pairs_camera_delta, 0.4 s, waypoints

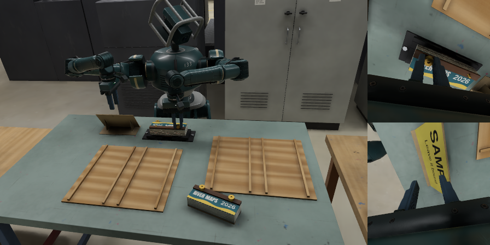R -320 -83 1298, 7 86 50, -19 51 -84, 42. L -24 10 1211, 6 86 50, -100 6 3, 17. Base. Camera 696, -7 -86 -51

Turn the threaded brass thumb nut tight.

R: position x=+0 y=+0 z=+0 | L: position x=+2 y=+2 z=+1 rotation rx=+1.3 ry=+17.5 rz=+9.9 grip=-17 | base forward=+0 left=+0 turn_left=+0.0
